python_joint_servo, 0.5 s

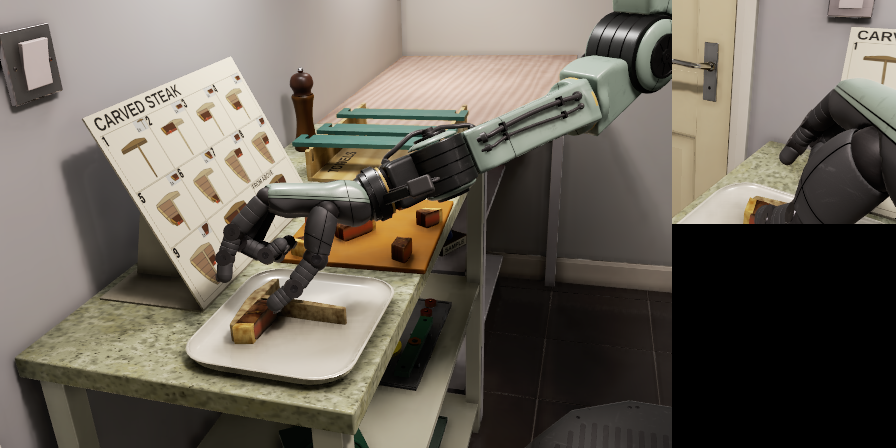R joints -52 7 75 -64 -19 101, 516 492 67, 34 62 -71, 87 7 48, 29, tips 20 23 149, 20 89 150, 8 53 89, -13 48 80. Torso joints 731. Camera 156 1116 437, 35 -85 -39, -93 -35 -7
arm.servo_j([-0.905, 0.115, 1.315, -1.119, -0.339, 1.755])
arm.gripper.move(0.029)
arm.move_thumb(0.020, 0.023, 0.149)
arm.move_index(0.020, 0.089, 0.150)
arm.move_middle(0.008, 0.053, 0.089)
arm.move_ring(-0.013, 0.048, 0.080)
torso.move(0.731)

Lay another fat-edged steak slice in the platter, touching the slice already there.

arm.servo_j([-0.835, 0.068, 1.467, -0.517, -0.285, 1.026])
arm.gripper.move(0.028)
arm.move_middle(0.007, 0.053, 0.089)
arm.move_ring(-0.013, 0.048, 0.079)
